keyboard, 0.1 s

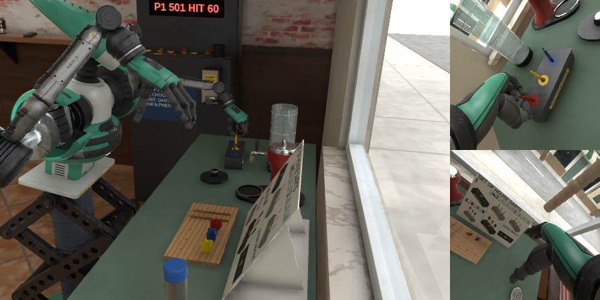R -124 263 857, 0 100 0, 99 0 -16, 96, tips 15 -12 123, 21 106 124, 4 106 125, -13 107 122, -28 104 102. L 67 591 1681, 4 100 9, -79 -2 61, 5, tips 17 -32 106, 18 -62 107, 7 -43 72, -10 -40 62, -22 -40 56. Base. Camera 669, 1 36 93, 100 -2 0

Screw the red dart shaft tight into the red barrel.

L> a1 q9
